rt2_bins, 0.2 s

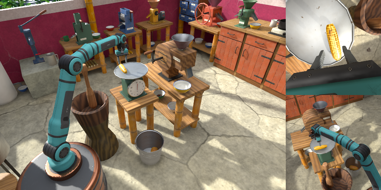R 920 -50 913, 0 0 -100, -78 63 0, 57. Camera -388 -944 1705, 70 38 -60, 44 -89 -4

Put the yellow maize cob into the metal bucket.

0 128 129 107 128 128 128 123
